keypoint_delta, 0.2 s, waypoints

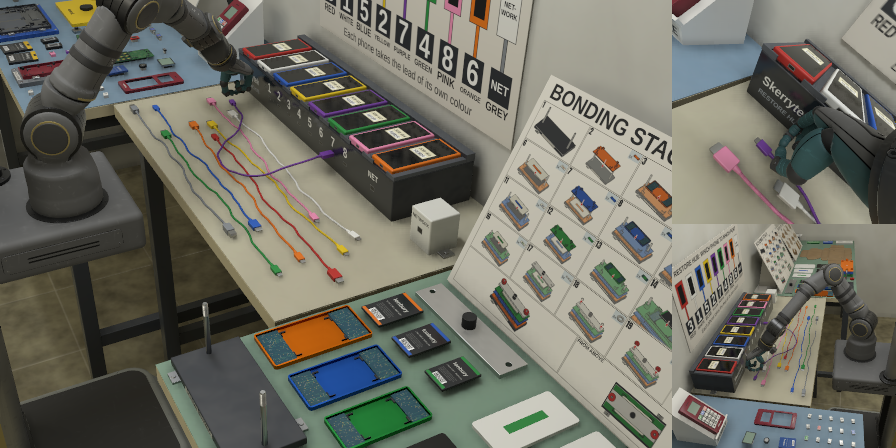R -217 776 1763, -17 98 14, 81 5 59, 0, tips 15 31 90, 16 45 91, 5 36 59. Base. Camera 802, 1 54 84, 100 -2 0

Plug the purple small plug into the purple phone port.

R499504499494500497508501505t500493500i498510500m500499503 B500500500
